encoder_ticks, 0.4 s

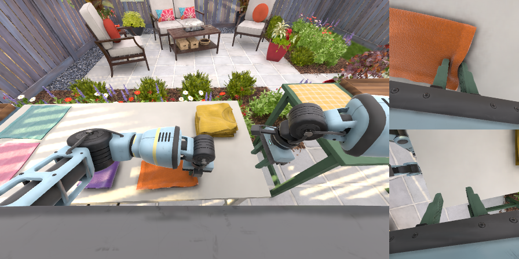R joints 122 61 -116 128 -91 62 -25, 377 -228 919, 1 21 -98, 100 0 1, 45. L joints 85 9 -95 98 -117 93 90, 371 1 796, 1 14 -99, -2 -99 -14, 21. Torso joints 454. Base. Head 0 52. Camera 160 0 1363, 62 0 -78, 0 -100 0
3432,2740,724,3503,1009,2758,1759,45,3012,2155,970,3160,714,3109,3067,21,454,0,0,2048,2047,2634

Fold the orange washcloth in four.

3433,2739,725,3502,1009,2759,1759,45,3010,2167,967,3167,711,3105,3065,16,454,0,0,2048,2049,2634
